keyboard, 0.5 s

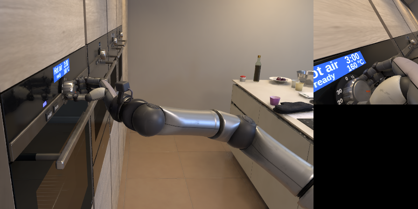R -192 173 664, -100 0 -5, -5 -32 95, 34, tips 12 14 104, 18 60 105, 3 61 105, -11 55 102. Camera 1604, 1 29 96, 100 -2 0

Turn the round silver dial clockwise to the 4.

> a1 f1 k8 l1 x14 thumb 0 -10 2 index 0 5 1 middle 0 1 0
